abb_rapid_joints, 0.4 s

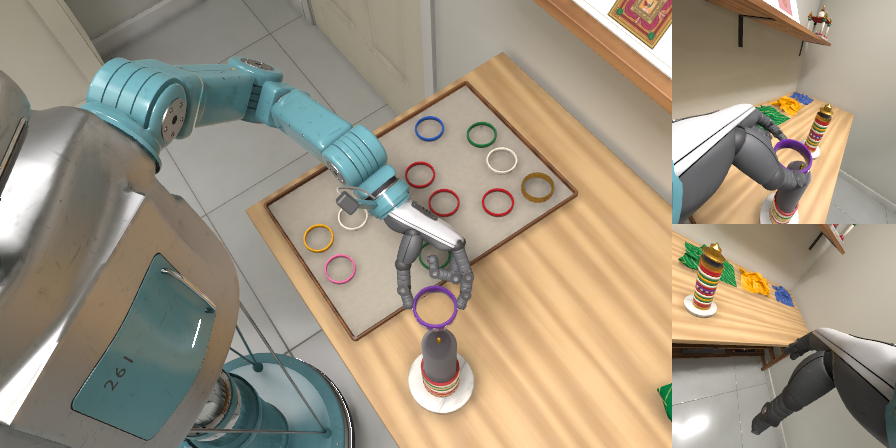R joints 42 48 -26 103 49 -81 20, 527 -316 306, 0 0 -100, 99 15 0, 96, tips 15 -12 123, 21 106 124, 4 106 125. L joints -8 43 0 133 43 -49 69, 420 211 287, 27 -75 -60, -94 -33 0, 36, tips 15 -11 125, 15 -80 125, 6 -44 66. Torso joints 437. Base. Camera 536 -84 1119, -31 38 -87, 91 38 -15
T_ROB_R: MoveAbsJ [42.5,47.7,-26.0,103.5,48.5,-81.3,19.7], vmax, fine, tool0;
T_ROB_R: g_MoveTo 96.0;
T_ROB_R: Set_thumb [15.0,-12.0,123.1];
T_ROB_R: Set_index [21.2,105.6,124.3];
T_ROB_R: Set_middle [4.0,106.3,125.3];
T_ROB_L: MoveAbsJ [-8.2,43.3,-0.3,132.7,42.6,-48.9,68.8], vmax, fine, tool0;
T_ROB_L: g_MoveTo 36.4;
T_ROB_L: Set_thumb [14.7,-10.7,124.6];
T_ROB_L: Set_index [15.3,-79.8,125.3];
T_ROB_L: Set_middle [6.3,-44.3,65.8];
Set_torso [437.0];
Set_base [0.0,0.0,0.0];

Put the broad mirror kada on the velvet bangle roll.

T_ROB_R: MoveAbsJ [42.4,47.8,-25.9,103.5,48.6,-81.3,19.7], vmax, fine, tool0;
T_ROB_L: MoveAbsJ [-3.6,36.2,-7.2,131.1,33.2,-52.0,70.9], vmax, fine, tool0;
T_ROB_L: g_MoveTo 21.4;
T_ROB_L: Set_thumb [14.3,-16.9,124.5];
T_ROB_L: Set_index [15.8,-73.3,124.8];
T_ROB_L: Set_middle [6.3,-44.2,65.8];
